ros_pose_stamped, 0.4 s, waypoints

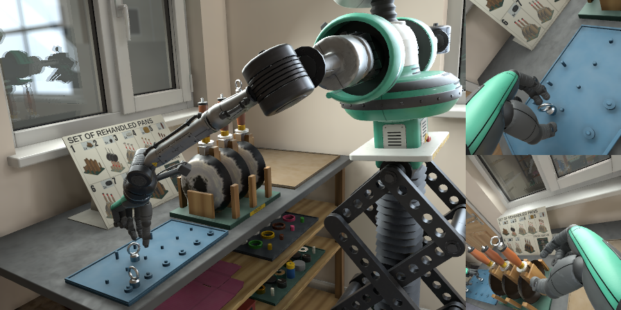R 389 -183 383, 1 88 -47, 100 -2 0, 21, tips 14 22 125, 15 72 126, 6 43 74, -10 40 66, -22 39 59. L 432 519 72, 0 0 -100, -92 39 0, 37, tips 15 -21 125, 24 -73 126, 6 -73 125, -10 -40 66, -22 -39 59. Base. Camera -275 1145 490, 55 -80 -25, -83 -56 -6
right_pose: {position: {x: 0.3892, y: -0.1825, z: 0.3833}, orientation: {x: -0.611, y: -0.603, z: -0.366, w: 0.359}}
right_gripper: {position: 0.0209}
right_thumb: {thumb_x: 0.0143, thumb_y: 0.0216, thumb_z: 0.1249}
right_index: {index_x: 0.0155, index_y: 0.0718, index_z: 0.1259}
right_middle: {middle_x: 0.0062, middle_y: 0.0432, middle_z: 0.0737}
right_ring: {ring_x: -0.0098, ring_y: 0.0403, ring_z: 0.0657}
right_little: {little_x: -0.0215, little_y: 0.0388, little_z: 0.0592}
left_pose: {position: {x: 0.4319, y: 0.5194, z: 0.0722}, orientation: {x: -0.554, y: 0.833, z: -0.001, w: 0.001}}
left_gripper: {position: 0.0373}
left_thumb: {thumb_x: 0.0149, thumb_y: -0.0209, thumb_z: 0.1247}
left_index: {index_x: 0.0240, index_y: -0.0735, index_z: 0.1257}
left_middle: {middle_x: 0.0063, middle_y: -0.0729, middle_z: 0.1251}
left_ring: {ring_x: -0.0099, ring_y: -0.0404, ring_z: 0.0657}
left_little: {little_x: -0.0216, little_y: -0.0394, little_z: 0.0595}
base: {forward: 0.0000, left: 0.0000, turn_left: 0.000}

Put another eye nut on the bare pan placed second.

right_pose: {position: {x: 0.3894, y: -0.1826, z: 0.3833}, orientation: {x: -0.611, y: -0.603, z: -0.366, w: 0.359}}
right_thumb: {thumb_x: 0.0145, thumb_y: 0.0218, thumb_z: 0.1249}
right_index: {index_x: 0.0154, index_y: 0.0716, index_z: 0.1258}
right_middle: {middle_x: 0.0061, middle_y: 0.0433, middle_z: 0.0739}
right_ring: {ring_x: -0.0099, ring_y: 0.0400, ring_z: 0.0655}
right_little: {little_x: -0.0214, little_y: 0.0396, little_z: 0.0590}
left_pose: {position: {x: 0.4583, y: 0.5230, z: 0.0276}, orientation: {x: -0.553, y: 0.833, z: 0.003, w: 0.004}}
left_gripper: {position: 0.0384}
left_thumb: {thumb_x: 0.0148, thumb_y: -0.0205, thumb_z: 0.1242}
left_index: {index_x: 0.0239, index_y: -0.0738, index_z: 0.1257}
left_ring: {ring_x: -0.0099, ring_y: -0.0403, ring_z: 0.0656}
left_little: {little_x: -0.0209, little_y: -0.0394, little_z: 0.0587}
base: {forward: 0.0000, left: -0.0001, turn_left: 0.000}
